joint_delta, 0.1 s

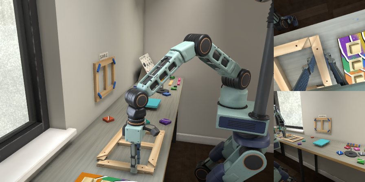R joints -55 55 0 72 0 53 48, 386 505 826, 0 1 -100, -11 99 1, 33. Torso joints 333. Base. Camera 112 1231 1362, 34 -90 -28, -94 -35 1

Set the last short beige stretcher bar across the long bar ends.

R506497502508502498495491 B500500500
